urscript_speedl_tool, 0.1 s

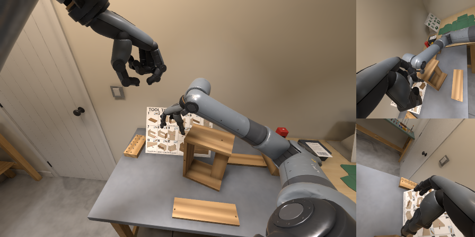R -25 374 479, 0 100 0, -84 0 54, 89, tips 17 -8 123, 28 99 126, 6 98 125, -13 40 67. L -79 106 294, 0 100 0, -78 0 -63, 5, tips 17 -32 107, 25 -61 109, 6 -44 74, -13 -40 66. Base. Head -29 34. Camera 688, 0 56 83, 100 0 0

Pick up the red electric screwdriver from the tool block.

speedl(in_tool([-0.152, -0.150, -0.054, 0.00, 0.00, 0.36]), a=5) # right
rq_move(50) # right
set_thumb([0.001, -0.013, -0.001]) # right
set_index([-0.005, -0.018, 0.004]) # right
set_middle([0.000, 0.012, 0.000]) # right
set_ring([0.000, 0.000, 0.000]) # right
speedl(in_tool([0.000, 0.000, 0.000, 0.00, 0.00, 0.00]), a=5) # left
rq_move(243) # left
set_thumb([0.000, 0.000, 0.000]) # left
set_index([0.000, 0.000, 0.000]) # left
set_middle([0.000, 0.000, 0.000]) # left
set_ring([0.000, 0.000, 0.000]) # left
set_base([0.000, 0.000, 0.00])
set_head([0.00, 0.00])
